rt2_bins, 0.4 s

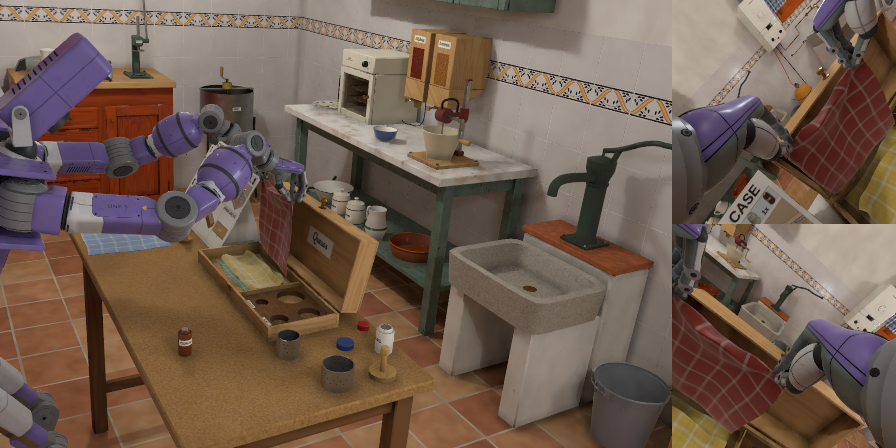R 757 -89 272, 27 1 -96, 96 11 27, 0, tips 14 34 124, 21 45 124, 5 45 124, -13 47 122. L 750 105 276, 29 0 -96, -86 43 -26, 0, tips 17 -44 124, 22 -56 127, 3 -45 124, -13 -47 122. Base. Camera -63 -1680 877, 48 80 -35, 87 -49 8

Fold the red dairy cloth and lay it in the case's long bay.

0 128 128 128 128 128 128 255 128 128 128 128 128 128 128 128 128 128 128 128 128 128 128 128 128 128 254 128 128 128 128 128 128 128 128 128 128 128 128 128 128 128
